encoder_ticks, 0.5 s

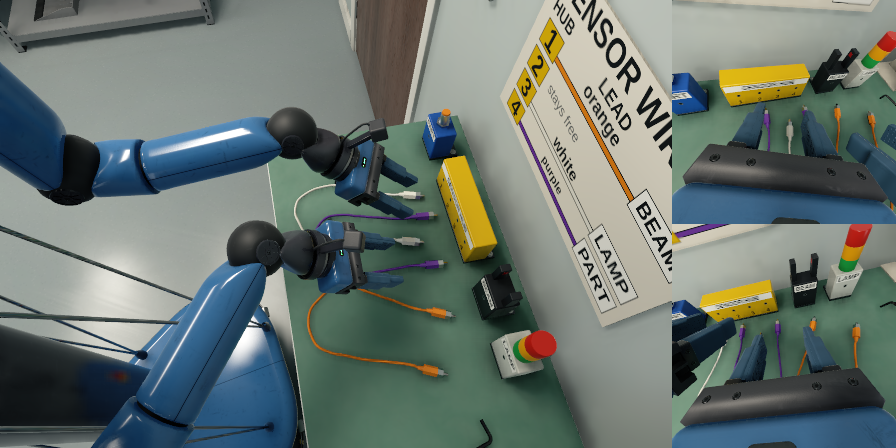R joints -42 -6 103 133 66 61, 496 -41 128, 80 -17 -57, -21 -98 0, 52. L joints -10 -2 99 25 -47 149, 571 59 125, 70 -43 -57, -53 -85 0, 52. Torso joints 802. Base. Camera 348 -236 777, 13 40 -91, 94 -35 -2
1569,1980,3224,3565,2800,2745,52,1935,2020,3176,2333,1519,3747,52,802,0,0,2048

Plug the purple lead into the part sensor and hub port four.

1635,2077,3019,3548,2679,2786,46,1919,2068,3009,2281,1664,3808,46,802,0,0,2048
